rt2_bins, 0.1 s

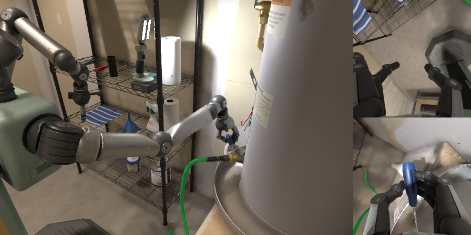R 782 -495 684, 27 -23 -93, 49 -80 34, 19, tips 0 -20 145, 23 14 145, 0 16 146, -23 15 146. L 368 109 840, 5 30 -95, -53 -80 -28, 55, tips 0 37 145, 23 -101 131, 0 -35 146, -23 -101 131. Camera -194 -815 1355, 73 49 -48, 55 -83 0

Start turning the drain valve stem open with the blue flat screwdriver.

0 128 129 128 116 121 130 248 128 128 128 128 128 128 128 128 128 128 128 128 128 128 128 128 128 128 144 128 128 128 128 128 128 128 128 128 128 128 128
